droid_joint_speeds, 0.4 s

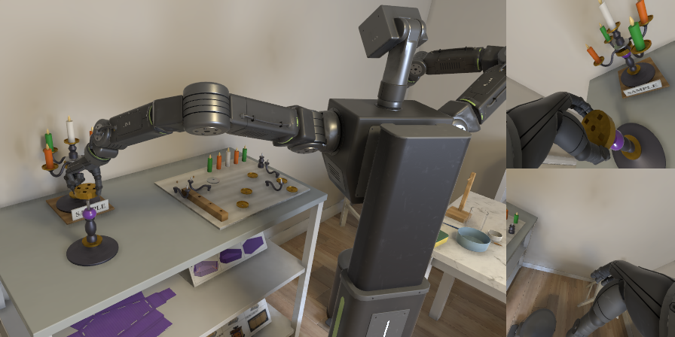R joints -9 128 16 118 99 -47 46, 482 -299 1184, 0 0 -100, 100 0 0, 81, tips 13 -10 103, 18 89 104, 3 90 105, -11 90 102, -24 88 86. L joints 53 124 -87 87 91 -30 36, 190 763 1022, 0 0 -100, -47 -88 0, 55, tips 13 -5 105, 20 -73 105, 6 -72 105, -8 -35 47, -18 -35 42. Torso joints 768. Base. Camera -803 594 1543, 87 -25 -42, -24 -97 9

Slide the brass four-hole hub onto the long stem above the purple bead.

[0.00, 0.00, 0.00, 0.00, 0.00, 0.00, 0.00, 0.00, 0.000, 0.000, 0.000, 0.000, 0.000, 0.000, 0.000, 0.000, 0.000, 0.000, 0.000, 0.000, 0.000, 0.000, 0.000, -0.03, -0.06, -0.05, -0.02, -0.06, 0.04, 0.07, 0.49, 0.000, 0.000, 0.000, 0.000, 0.000, 0.000, 0.000, 0.000, 0.000, 0.000, 0.000, 0.000, 0.000, 0.000, 0.000, 0.000, 0.000, 0.000, 0.000]
